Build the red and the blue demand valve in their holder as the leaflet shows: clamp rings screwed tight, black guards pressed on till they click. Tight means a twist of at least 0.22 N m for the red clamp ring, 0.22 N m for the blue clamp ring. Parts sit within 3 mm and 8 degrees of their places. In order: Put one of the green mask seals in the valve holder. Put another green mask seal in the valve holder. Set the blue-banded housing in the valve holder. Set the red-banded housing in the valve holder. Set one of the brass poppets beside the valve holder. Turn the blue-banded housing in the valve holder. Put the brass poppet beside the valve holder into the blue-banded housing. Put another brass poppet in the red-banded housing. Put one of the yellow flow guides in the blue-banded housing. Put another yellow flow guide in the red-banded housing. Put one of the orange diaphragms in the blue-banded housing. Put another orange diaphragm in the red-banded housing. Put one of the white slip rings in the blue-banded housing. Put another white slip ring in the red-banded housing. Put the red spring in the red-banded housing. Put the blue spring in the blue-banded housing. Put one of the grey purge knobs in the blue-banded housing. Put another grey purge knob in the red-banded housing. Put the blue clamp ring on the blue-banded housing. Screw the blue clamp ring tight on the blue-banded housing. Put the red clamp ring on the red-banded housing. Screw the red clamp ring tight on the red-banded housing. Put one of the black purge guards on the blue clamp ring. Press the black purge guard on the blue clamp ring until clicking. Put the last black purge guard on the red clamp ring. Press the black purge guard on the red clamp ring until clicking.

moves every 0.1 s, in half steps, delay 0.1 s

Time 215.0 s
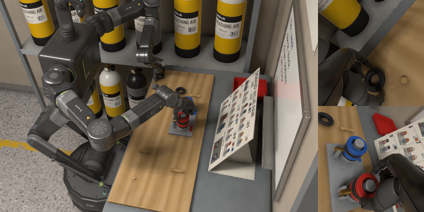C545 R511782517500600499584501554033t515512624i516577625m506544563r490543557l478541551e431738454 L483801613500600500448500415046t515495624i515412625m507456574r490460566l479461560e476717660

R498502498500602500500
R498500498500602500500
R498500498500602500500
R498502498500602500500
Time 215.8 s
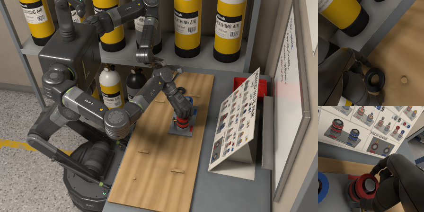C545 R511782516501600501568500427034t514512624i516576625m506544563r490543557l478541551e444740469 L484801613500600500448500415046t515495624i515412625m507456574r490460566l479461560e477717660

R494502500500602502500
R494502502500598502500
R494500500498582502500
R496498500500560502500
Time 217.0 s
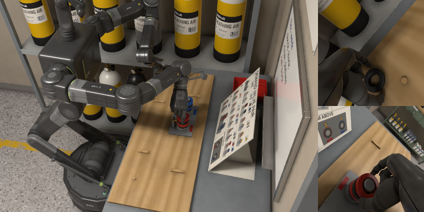C545 R510782516500600500488500401034t515512624i515577625m506545562r490543556l478542551e455728489 L484801613500600500448500415046t515495624i515412625m507456574r490460566l479461560e477717660

R496500502500474502500t500498500i500501500e494468488
R498496500500442500500t500498500i500502500e483456464
R498496498502408500500t500497500i500502500
R496496498502390500500t500495500i500508500m500499504r500499504l501498502e460470421
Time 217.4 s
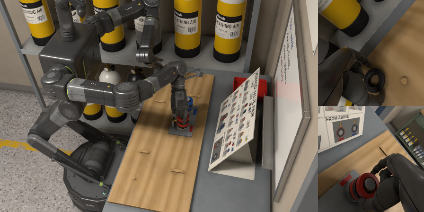C545 R511783516500600500516500401038t515510624i514580625m506545562r490543556l478542551e454721486 L484801613500600500448500415046t515495624i515412625m507456574r490460566l479461560e477717660

R496498500500386500500t500497500i500508500m500498507l500499503
R496496500500388500500m500498507r500497504l501498505
R498498500500388500500i500501500m500500506r500499505
R498496500502388500500m500500505r500499505
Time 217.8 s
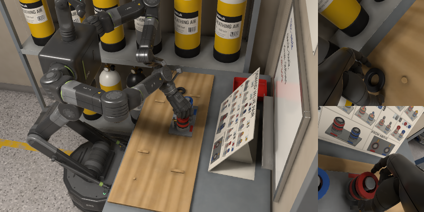C545 R510783516499600499582501442044t515506624i514588625m506543570r490540561l478540555e445717470 L484801613500600500448500415046t515495624i515412625m507456574r490460566l479461560e477717660

R498496500502388500500r500500504l500500502
R498496498502398498500i501499500e447506445
R500496498502408498500l500500502
R500496498502416500500r500500501
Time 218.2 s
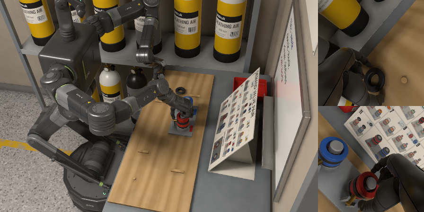C545 R510783516499600499599501513044t515506624i515587625m506543574r490540565l478540558e434719457 L483801613500600500448500415046t515495624i515412625m507456574r490460566l479461560e476717660

R502496500502420500500
R500498500502424500500l501500501
R500498500502424500500
R500496500502418500500e514568510
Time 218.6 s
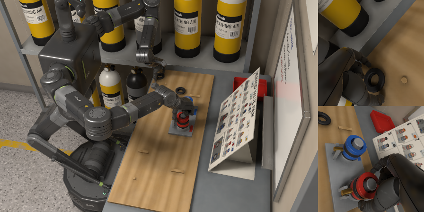C545 R510782516499600499578501562044t515506624i515587625m506543574r490540566l479539559e431721454 L484801613500600500448500415046t515495624i515412625m507456574r490460566l479461560e476717660

R500496500502412500500e527582527
R496500498500404500500 L498498500
R498498500500396498500
R498498502500406498500
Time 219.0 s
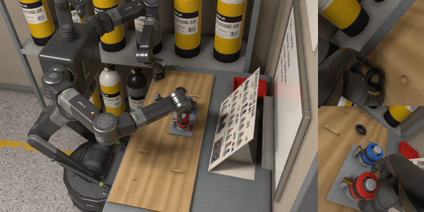C545 R510782516500600499527501596044t515506624i515587625m506543574r490540566l479539559e436734458 L484801613500600500448500415046t515495624i515412625m507456574r490460566l479461560e477717660

R498498504500426500500
R498498502500456500500
R498496500
R498498498500496500500
